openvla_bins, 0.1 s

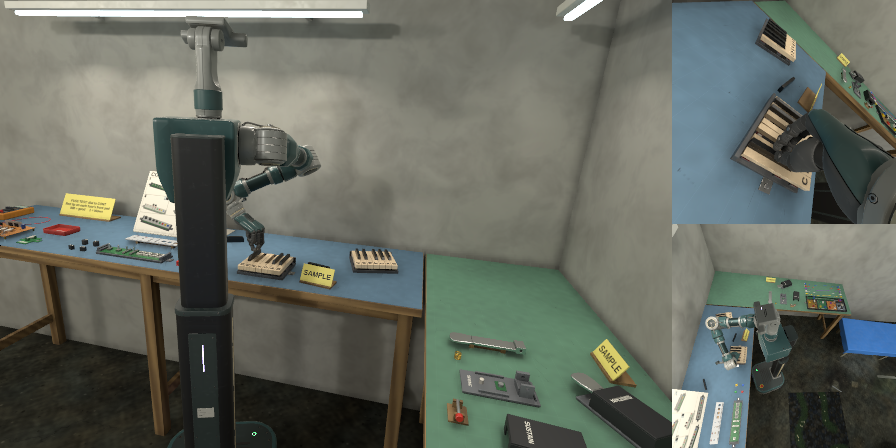R -311 90 1476, -5 96 29, 97 11 -20, 0, tips 15 42 125, 24 53 126, 6 52 126, -10 40 66, -22 39 59. Base. Camera 590, 5 -96 -28

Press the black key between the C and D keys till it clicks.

128 130 129 128 128 128 1 129 132 127 128 125 128 128 126 127 128 129 126 129 129 126 128 128 128
